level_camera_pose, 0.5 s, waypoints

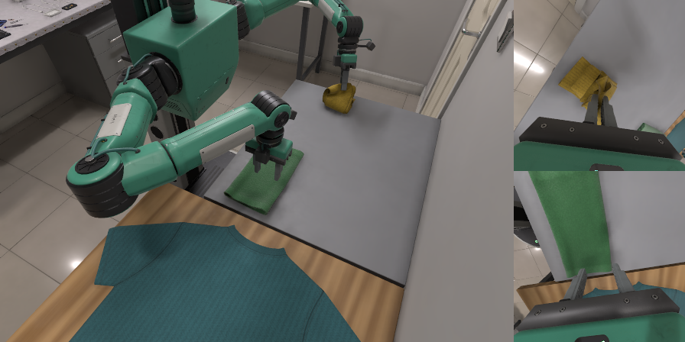R 27 648 569, -1 100 0, 88 1 -47, 50. L 328 693 1039, 1 93 -38, 1 -38 -93, 7. Base. Camera 1531, 0 75 66, 100 0 0
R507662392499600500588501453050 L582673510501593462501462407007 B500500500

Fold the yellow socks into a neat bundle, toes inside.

L586682517503587451506450413021
